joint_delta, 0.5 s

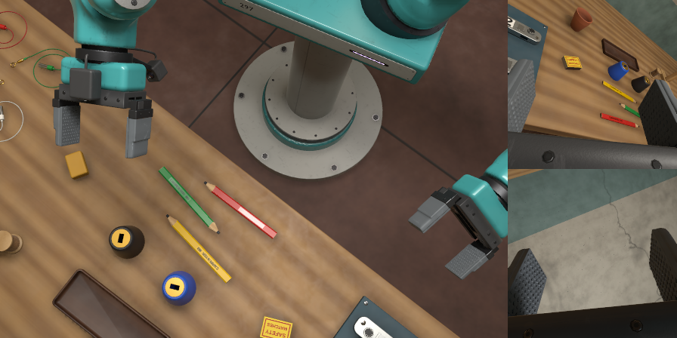R joints -17 15 116 41 -12 137, 612 -150 1125, 84 29 -46, -19 95 24, 94. L joints 32 20 129 115 55 39, 519 332 1002, 90 -39 -19, -27 -84 48, 94. Camera 717 118 1755, -24 -11 -96, -43 90 0

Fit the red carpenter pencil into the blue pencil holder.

R540583483585637217500
